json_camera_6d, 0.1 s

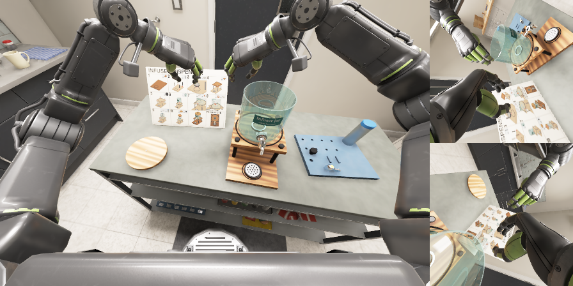R 86 -223 479, -2 14 99, -100 4 -2, 36, tips 14 21 124, 24 72 126, 6 72 125, -10 40 66, -21 39 60. L -94 -215 478, -2 14 99, -100 3 -2, 36, tips 15 -21 125, 23 -72 126, 6 -72 126, -10 -40 66, -21 -39 60. Base. Head 0 52. Camera 600, 1 -62 -79
{"right": {"position": [0.086, -0.223, 0.479], "rotation": [0.039, 0.989, -0.143, -0.999, 0.036, -0.022], "gripper": 0.036, "thumb": [0.014, 0.021, 0.124], "index": [0.024, 0.072, 0.126], "middle": [0.006, 0.072, 0.125], "ring": [-0.010, 0.040, 0.066], "little": [-0.021, 0.039, 0.060]}, "left": {"position": [-0.094, -0.215, 0.478], "rotation": [0.034, 0.989, -0.142, -0.999, 0.031, -0.025], "gripper": 0.036, "thumb": [0.015, -0.021, 0.125], "index": [0.023, -0.072, 0.126], "middle": [0.006, -0.072, 0.126], "ring": [-0.010, -0.040, 0.066], "little": [-0.021, -0.039, 0.060]}, "base": [0.000, 0.000, 0.000], "head": [0.001, 0.899]}

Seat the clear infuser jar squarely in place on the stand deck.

{"right": {"position": [0.098, -0.223, 0.479], "rotation": [0.032, 0.989, -0.143, -0.999, 0.028, -0.030], "gripper": 0.036, "thumb": [0.015, 0.021, 0.124], "index": [0.024, 0.072, 0.126], "middle": [0.006, 0.072, 0.125], "ring": [-0.010, 0.040, 0.067], "little": [-0.020, 0.039, 0.060]}, "left": {"position": [-0.083, -0.216, 0.477], "rotation": [0.028, 0.990, -0.141, -0.999, 0.023, -0.033], "gripper": 0.036, "thumb": [0.015, -0.021, 0.125], "index": [0.023, -0.072, 0.126], "middle": [0.006, -0.072, 0.126], "ring": [-0.010, -0.040, 0.066], "little": [-0.021, -0.039, 0.060]}, "base": [-0.004, -0.038, -0.076], "head": [0.000, 0.898]}
